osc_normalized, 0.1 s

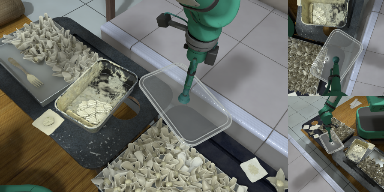R 575 430 371, 1 0 -100, 36 93 0, 0. Camera 402 -22 985, 8 60 -80, 100 -6 6

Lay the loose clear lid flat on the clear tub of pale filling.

[-0.093, 0.034, 0.010, -0.002, 0.004, -0.120, 1.00]
